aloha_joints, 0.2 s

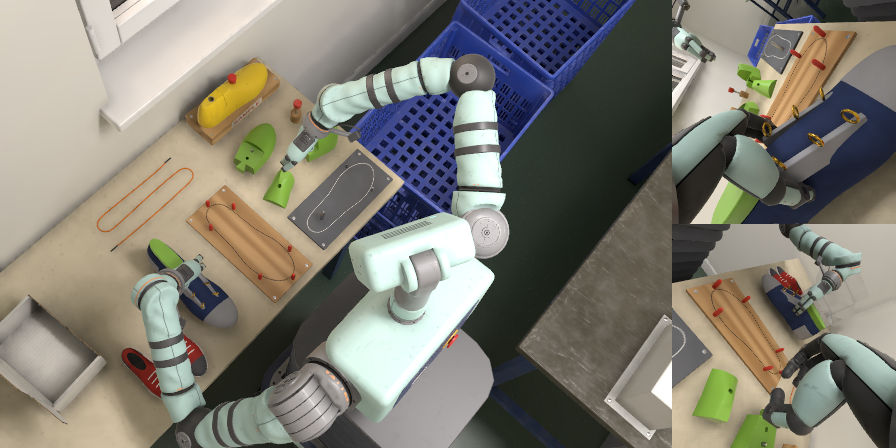R joints -67 145 60 106 155 -34 -68, 451 -173 969, 19 0 -98, -1 100 -1, 8, tips 14 25 90, 15 54 92, 5 36 62. L joints 26 33 -10 112 99 -106 -25, 449 174 884, 26 0 -97, 0 100 0, 48, tips 13 -8 105, 18 -69 105, 4 -68 105. Torso joints 252. Base. Camera 39 414 2436, 15 -34 -93, -74 -66 12
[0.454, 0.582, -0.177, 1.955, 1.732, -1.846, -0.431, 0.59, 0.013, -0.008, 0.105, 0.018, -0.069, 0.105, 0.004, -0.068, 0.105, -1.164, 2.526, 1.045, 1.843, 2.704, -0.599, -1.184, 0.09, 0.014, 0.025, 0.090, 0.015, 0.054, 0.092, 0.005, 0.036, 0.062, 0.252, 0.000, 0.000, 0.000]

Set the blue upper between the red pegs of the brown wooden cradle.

[0.534, 0.581, -0.233, 2.007, 1.744, -1.874, -0.286, 0.41, 0.014, -0.028, 0.102, 0.018, -0.055, 0.103, 0.004, -0.060, 0.103, -1.165, 2.526, 1.045, 1.843, 2.704, -0.598, -1.185, 0.10, 0.014, 0.025, 0.090, 0.014, 0.054, 0.092, 0.005, 0.037, 0.063, 0.252, 0.000, 0.000, 0.000]
